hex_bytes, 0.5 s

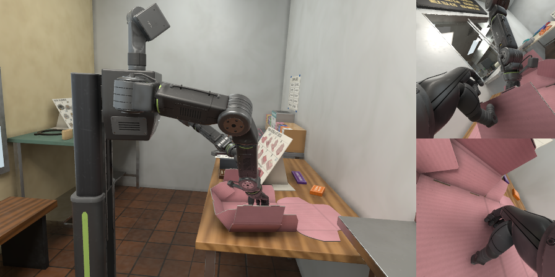R 207 490 1049, 2 100 1, 58 -2 81, 71, tips 9 -5 103, 18 80 105, 3 78 104, -11 81 102, -23 81 90. L 176 337 1135, 36 75 -56, -40 66 63, 28, tips 13 -11 90, 13 -68 91, 5 -37 62, -8 -34 56, -18 -33 50. Base. Camera 503, 1 19 98, 100 -4 0

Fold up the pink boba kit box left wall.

80080080080080080027E800800800800800800800800800800800800800800800662A145E163E83E848A467FE80F800800800800800800800800800800800800800800800800
